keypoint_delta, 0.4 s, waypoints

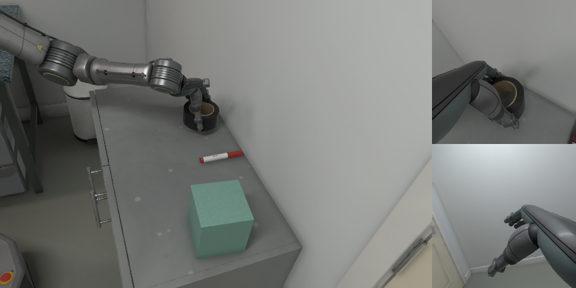R -538 533 -192, 87 44 -23, -2 -44 -90, 114, tips 18 -13 147, 25 124 148, 5 125 149, -15 125 145, -33 123 122. L 26 625 872, 35 94 4, -14 10 -99, 112, tips 18 8 148, 25 -124 148, 5 -120 150, -15 -116 145, -34 -117 125. Camera 689, 7 65 75, 99 -11 0

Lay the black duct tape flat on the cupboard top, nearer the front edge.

R500500500 L500488500502499516498502485t500480503i499516504m500509500r500501500l500499500
